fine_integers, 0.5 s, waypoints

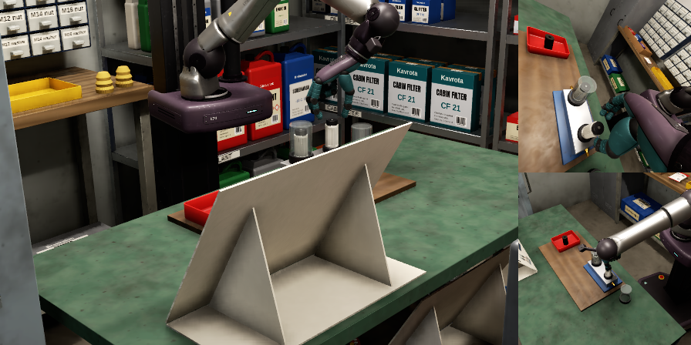R 540 75 150, 0 0 -100, -56 -83 0, 43, tips 13 18 124, 24 75 125, 6 75 125, -9 41 58, -22 41 53. Base. Camera 1926 -962 629, -81 49 -34, 53 85 -3
54038,7487,15005,-30020,9221,-15,4251,1264,1765,12425,2359,7515,12543,608,7518,12536,-947,4102,5771,-2188,4075,5255,0,0,0

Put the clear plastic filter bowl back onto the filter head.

51579,15542,16405,-30662,-6785,-68,7925,1402,-70,12393,2350,9381,12516,606,9388,12515,-940,3990,6339,-2064,3820,5746,0,8,-1
